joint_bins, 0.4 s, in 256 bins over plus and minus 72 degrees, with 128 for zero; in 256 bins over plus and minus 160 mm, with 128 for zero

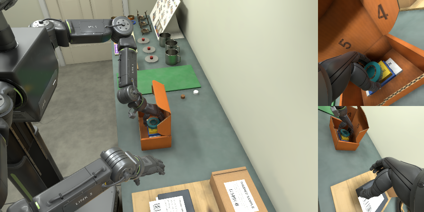R joints 64 74 -74 116 81 -48 -1, 474 -251 181, 0 0 -100, 73 68 0, 62, tips 12 2 105, 18 76 105, 3 76 105, -11 77 102, -23 78 91. L joints 84 28 -122 110 31 -69 114, 485 88 53, 0 0 -100, -99 -14 0, 51, tips 12 -7 104, 18 -71 105, 3 -70 105, -11 -65 102, -23 -66 91. Torso joints 831. Base. Camera 523 -673 889, -1 72 -69, 100 0 -2

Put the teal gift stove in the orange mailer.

128 128 128 128 128 128 128 196 128 128 128 128 128 128 128 128 128 128 128 128 128 128 128 128 128 128 128 128 128 128 186 128 133 128 128 124 128 128 124 128 128 123 128 128 123 128 128 128 128 128
